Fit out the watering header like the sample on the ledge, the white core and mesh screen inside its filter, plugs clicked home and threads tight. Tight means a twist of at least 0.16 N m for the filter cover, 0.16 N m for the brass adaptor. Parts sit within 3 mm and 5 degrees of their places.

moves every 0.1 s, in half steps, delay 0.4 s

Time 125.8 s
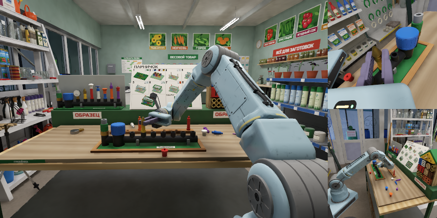C510 R476548416432507428427499569016e544494398

hold
R499500503500500500510
R499500503500498500507
R499500503
R497496503
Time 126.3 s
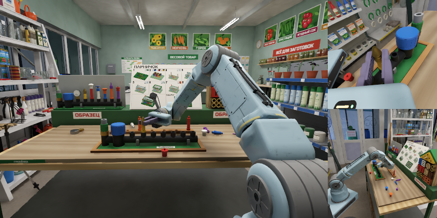C510 R476548416432508428427499569016e544493397

R497474503
R498450501503500503500
R497436499521500509500
R496438501540500514500
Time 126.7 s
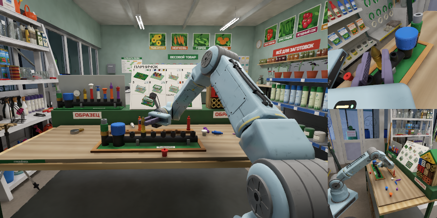C510 R476548416432508427427499568024e544494398

R489448504553498520500
R483460507560496522500
R478474509563494523500
R473480508562490521524
